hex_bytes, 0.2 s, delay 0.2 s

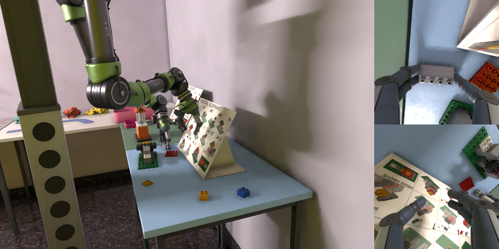R -8 319 1096, -1 97 22, -82 -13 55, 42, tips 0 -30 146, 12 29 147, -12 29 147. L -147 473 1360, 0 100 0, 40 0 -92, 58, tips 0 37 145, 12 -38 147, -12 -38 147. Base. Camera 492, -2 26 97, 100 6 0

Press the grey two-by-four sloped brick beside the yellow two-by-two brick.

800800800800800800AA68008008008008008008008008007F87FD77C800800800A9E800800800800800800800800800800800800
